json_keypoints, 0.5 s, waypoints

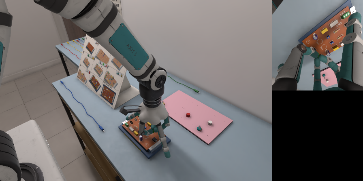R 488 -1 870, 1 0 -100, 100 -2 1, 4, tips 0 -10 133, 109 -36 133, 7 8 134, -7 8 134, -110 -36 132. Base. Camera 195 -317 1403, 47 64 -61, 77 -63 -7
{"arm": {"points": [487.1, -1.1, 990.4, 475.8, -0.6, 870.3, 500.0, -1.0, 870.4], "thumb": [0.0, -9.8, 133.2], "index": [108.9, -35.6, 132.8], "middle": [6.5, 7.9, 133.7], "ring": [-6.8, 7.6, 133.6], "little": [-109.6, -35.9, 132.2]}, "base": [0.0, 0.0, 0.000]}

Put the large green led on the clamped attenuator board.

{"arm": {"points": [446.9, -9.8, 969.0, 436.4, -9.4, 849.0, 456.4, -9.6, 848.9], "thumb": [0.0, -7.6, 131.4], "index": [109.7, -35.6, 132.2], "middle": [4.7, 6.3, 132.0], "ring": [-4.5, 5.9, 132.0], "little": [-110.0, -36.0, 131.8]}}
